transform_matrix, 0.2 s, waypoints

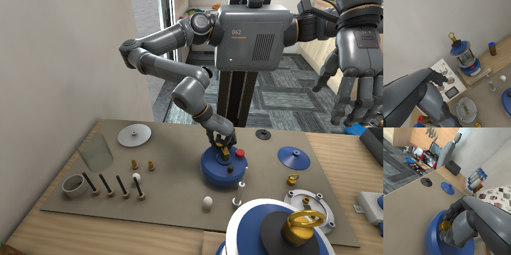R 497 -125 92, 1 0 -100, 6 100 0, 21, tips 16 28 123, 25 66 124, 6 65 124, -13 42 57. L 601 79 340, 0 0 -100, -100 0 0, 96, tips 17 13 122, 29 -106 123, 6 -107 125, -18 -107 121. Base. Camera 952 -176 562, -75 -7 -66, -8 100 -2
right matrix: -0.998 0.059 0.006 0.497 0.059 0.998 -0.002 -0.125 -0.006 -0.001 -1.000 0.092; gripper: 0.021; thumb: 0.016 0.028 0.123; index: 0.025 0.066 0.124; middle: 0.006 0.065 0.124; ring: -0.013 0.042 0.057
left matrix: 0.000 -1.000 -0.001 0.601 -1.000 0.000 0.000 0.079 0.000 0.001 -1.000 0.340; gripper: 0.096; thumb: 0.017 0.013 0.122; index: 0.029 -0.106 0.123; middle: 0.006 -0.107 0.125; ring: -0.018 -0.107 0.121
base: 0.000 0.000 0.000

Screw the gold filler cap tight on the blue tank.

right matrix: -0.998 0.061 0.006 0.497 0.061 0.998 0.000 -0.124 -0.006 0.000 -1.000 0.092; gripper: 0.023; thumb: 0.017 0.027 0.123; index: 0.025 0.068 0.124; middle: 0.006 0.067 0.124; ring: -0.013 0.041 0.057
left matrix: -0.001 -1.000 -0.001 0.601 -1.000 0.001 0.000 0.079 0.000 0.001 -1.000 0.339
